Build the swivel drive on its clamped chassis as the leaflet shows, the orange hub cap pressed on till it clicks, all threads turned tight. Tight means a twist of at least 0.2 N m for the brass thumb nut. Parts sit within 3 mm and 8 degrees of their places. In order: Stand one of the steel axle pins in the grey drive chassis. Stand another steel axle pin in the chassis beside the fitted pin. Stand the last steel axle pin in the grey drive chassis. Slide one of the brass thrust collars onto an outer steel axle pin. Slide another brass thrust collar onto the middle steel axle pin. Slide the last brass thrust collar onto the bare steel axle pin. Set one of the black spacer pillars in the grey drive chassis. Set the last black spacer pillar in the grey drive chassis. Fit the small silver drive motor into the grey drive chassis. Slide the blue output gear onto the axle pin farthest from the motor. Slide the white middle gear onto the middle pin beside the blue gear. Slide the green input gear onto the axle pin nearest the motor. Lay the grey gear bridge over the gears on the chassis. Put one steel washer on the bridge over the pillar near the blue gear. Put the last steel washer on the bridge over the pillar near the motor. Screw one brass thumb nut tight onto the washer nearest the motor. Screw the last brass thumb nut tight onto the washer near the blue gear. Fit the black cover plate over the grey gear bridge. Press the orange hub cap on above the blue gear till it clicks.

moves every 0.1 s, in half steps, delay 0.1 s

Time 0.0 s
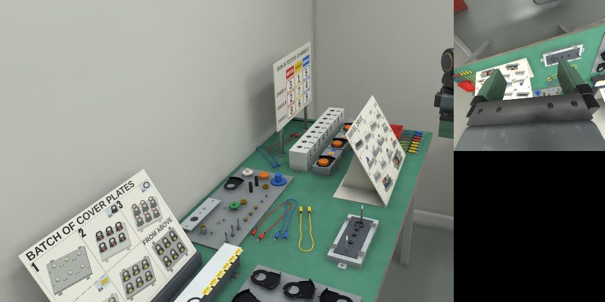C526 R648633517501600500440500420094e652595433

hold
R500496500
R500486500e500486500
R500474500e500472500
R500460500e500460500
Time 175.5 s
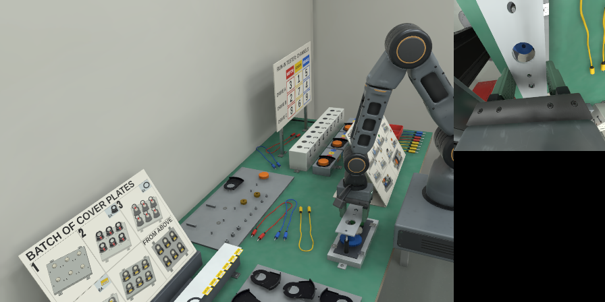C526 R580697512501600500414501550056e607567507

R506520501
R506516501
R503506500
R500504500
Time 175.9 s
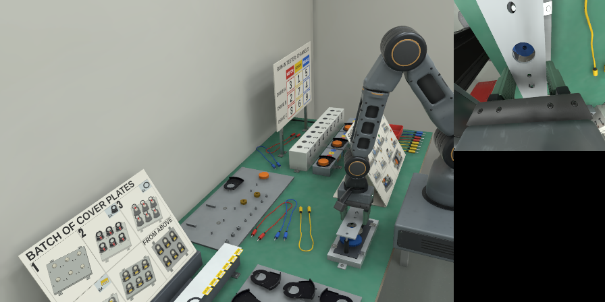C526 R581700512501600500414501550056e605569507

R500510500
R500518500
R500522500
R500522500
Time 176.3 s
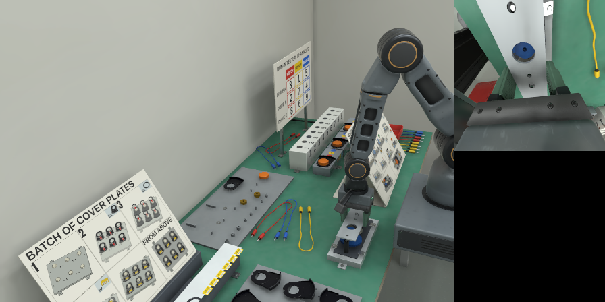C526 R581703512501600499414501550056e601571508

R500518500
R500510500
hold
hold
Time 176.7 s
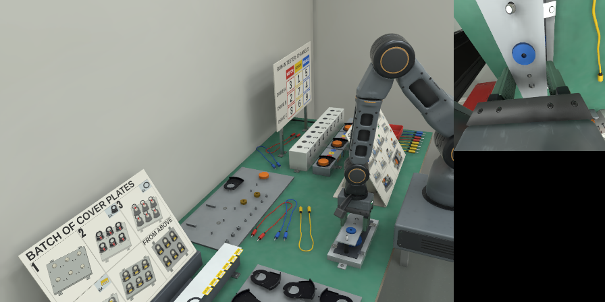C526 R581706512501600499414501550056e599573509

R500502500500502500510
R500502500500502500507
hold
hold
hold
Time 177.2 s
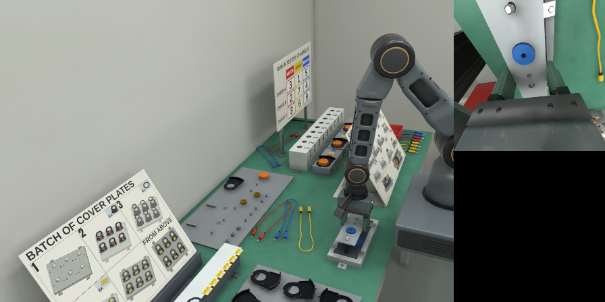C526 R581706512501600499414501551061e599573509

hold
hold
hold
R500486500
R496470501500500500468
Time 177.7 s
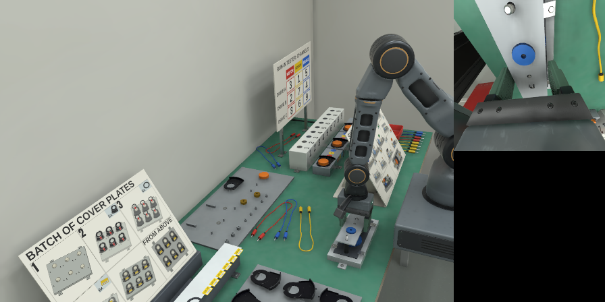C526 R581705512501600499414501551063e599573508

R485454504500502500500
R469450509500504500500
R441464518500506500500
R415486524500508500500
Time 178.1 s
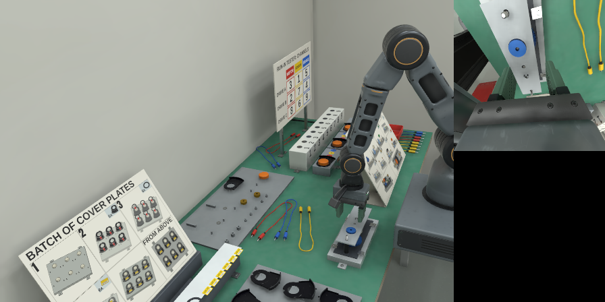C526 R574696514500600500415500553046e606568507

R402502527499510498500
R399510527500508500500
R402514527500508500500
R401514528501508502500
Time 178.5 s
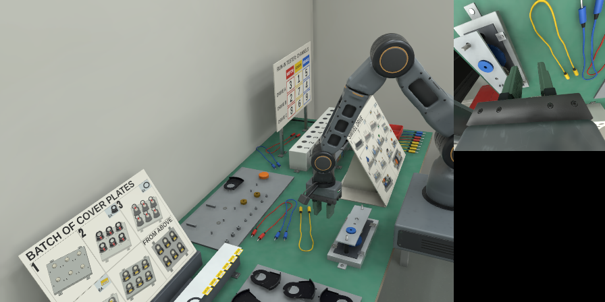C526 R553697521501600499419501559031e596575510

R401514528501508502500
R402512527501506502500
R402512527500506500500
R399514527500506500500
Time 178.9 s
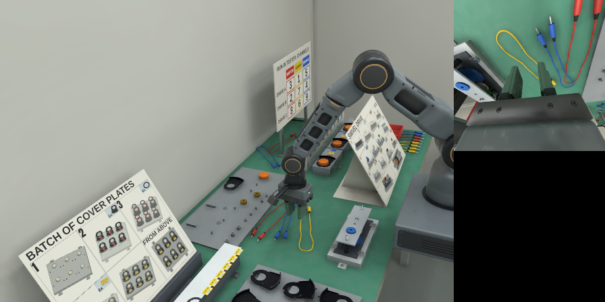C526 R533700527501600500422501563031e586586513

R399514527501508502500
R402514527500508503500
R404512526500508503500
R408514525501508502500
